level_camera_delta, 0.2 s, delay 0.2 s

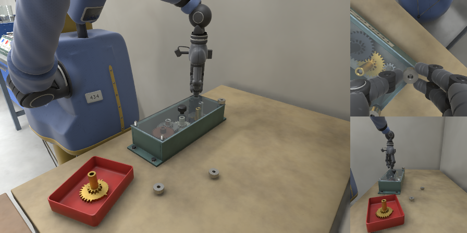R 84 358 873, 0 100 -1, 8 1 100, 17, tips 0 -20 177, 15 19 178, -15 19 178. Base. Camera 1283, 0 48 88, 100 0 0

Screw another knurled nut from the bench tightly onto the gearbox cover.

R497500501499594500485t500512496i500491497m500492497 B500500500
